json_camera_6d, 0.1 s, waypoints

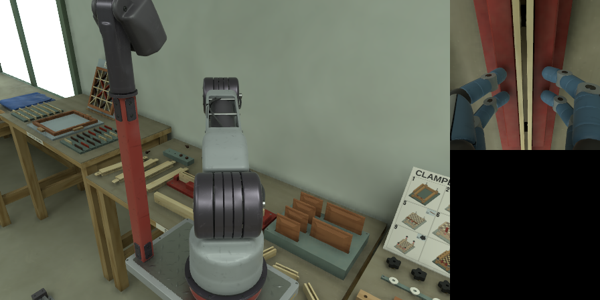R -29 170 1455, -1 89 46, 63 -35 69, 46, tips 18 -31 147, 18 30 147, -18 30 147, -18 -31 147. Base. Camera 872, 1 -89 -45
{"arm": {"position": [-0.029, 0.170, 1.455], "rotation": [-0.776, -0.296, 0.557, 0.631, -0.348, 0.694], "gripper": 0.046, "thumb": [0.018, -0.031, 0.147], "index": [0.018, 0.030, 0.147], "middle": [-0.018, 0.030, 0.147], "ring": [-0.018, -0.031, 0.147]}, "base": [0.000, 0.000, 0.000]}

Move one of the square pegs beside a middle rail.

{"arm": {"position": [-0.029, 0.152, 1.446], "rotation": [-0.776, -0.296, 0.557, 0.631, -0.348, 0.694], "gripper": 0.046, "thumb": [0.018, -0.032, 0.147], "index": [0.018, 0.031, 0.147], "middle": [-0.018, 0.030, 0.146], "ring": [-0.018, -0.031, 0.147]}, "base": [0.000, 0.000, 0.000]}
